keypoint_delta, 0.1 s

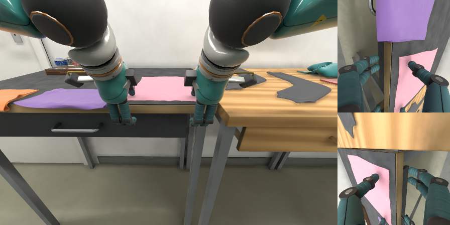R 72 153 320, -3 77 64, 2 64 -77, 64, tips 0 -41 146, 12 39 146, -12 39 146. L -103 152 322, 0 77 64, 0 -64 77, 63, tips 0 41 145, 12 -40 146, -12 -39 146. Base. Head 0 29. Camera 944, 0 48 88, 100 0 0

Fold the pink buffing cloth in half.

R500505500500504497500498503t500500499i500500500m500500500 L500505500500496504500502497t500500500i500500500m500500500 B500500500 E500500
